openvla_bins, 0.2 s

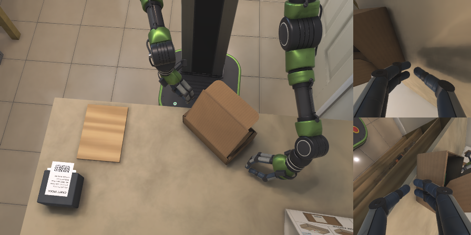R 39 -75 1274, 55 67 50, 54 17 -82, 7, tips 0 -13 145, 12 11 147, -12 11 146. L 263 176 1171, -76 11 64, 37 88 28, 6, tips 0 12 145, 12 -11 146, -12 -11 147. Base. Camera 1193, -2 -37 -93

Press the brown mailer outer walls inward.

131 134 127 128 128 128 14 128 128 128 128 128 128 128 128 128 125 118 132 128 128 128 13 128 128 128 128 128 128 128 128 128 128 128 128
